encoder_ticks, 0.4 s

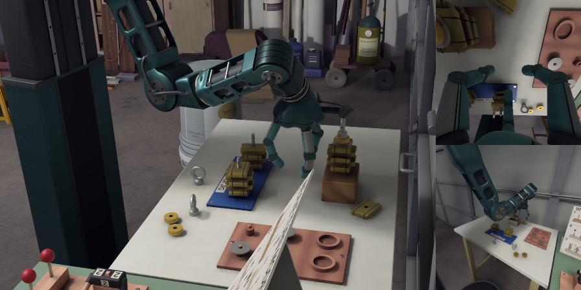R joints 6 18 98 41 -104 116, 486 28 105, -1 1 -100, -28 -96 0, 56, tips 0 -37 153, 32 18 152, -31 18 153. Torso joints 729. Base. Camera 904 -974 647, -47 78 -42, 87 50 -5
2117,2257,3163,2515,862,3362,56,0,-37,153,32,18,152,-31,18,153,729,0,0,2048

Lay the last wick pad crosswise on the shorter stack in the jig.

2181,2429,2806,2502,960,3175,56,0,-37,153,32,19,152,-31,18,152,729,0,0,2048
